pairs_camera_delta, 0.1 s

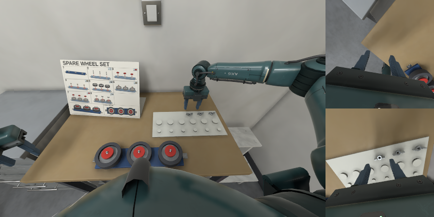R 156 -9 589, -1 71 70, 100 -2 3, 55. L -476 165 371, 0 71 70, 84 -38 39, 55. Base. Head -10 45. Camera 483, 0 -71 -70

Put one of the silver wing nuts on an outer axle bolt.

R: position x=-1 y=+4 z=+4 rotation rx=+0.1 ry=+0.0 rz=+0.0 grip=-7 | L: position x=+0 y=+0 z=+0 | base forward=+0 left=+0 turn_left=+0.0
